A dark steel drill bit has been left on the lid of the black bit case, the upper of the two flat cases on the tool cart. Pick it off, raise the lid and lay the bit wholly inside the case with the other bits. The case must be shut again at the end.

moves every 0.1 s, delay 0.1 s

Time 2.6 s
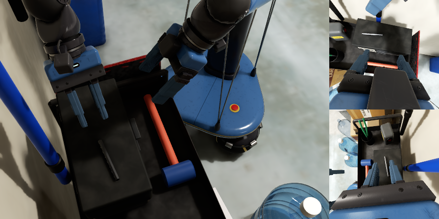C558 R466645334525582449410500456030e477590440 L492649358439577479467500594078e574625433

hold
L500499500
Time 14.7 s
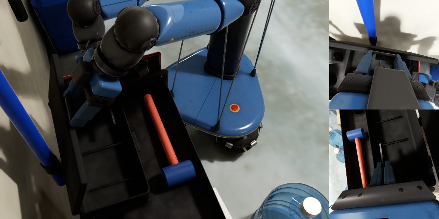C558 R464686372517582445405500470009e483672470 L452652344439577479467500594060e541633410

hold
R499504500
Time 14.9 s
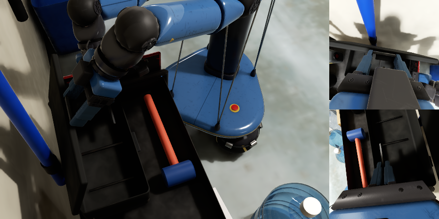C558 R464686372517582445405500470009e483672470 L452652344440577479467500594060e541633410

R497511500
R495518499
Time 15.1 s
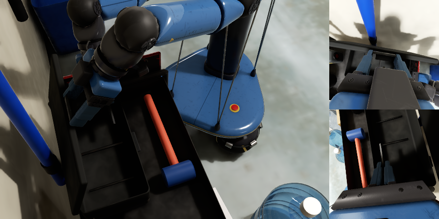C558 R463688371517582445405500470009e483673470 L452652344440577479467500594060e541633410

R493523498 L500498501
R493523498
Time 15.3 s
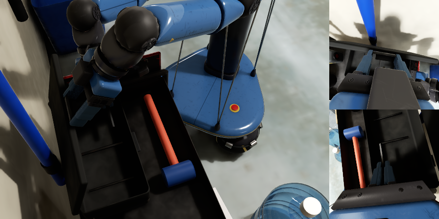C558 R462692371517582445405500470009e483673471 L452652344440577479467500594060e541633410

R494520499
R496514500
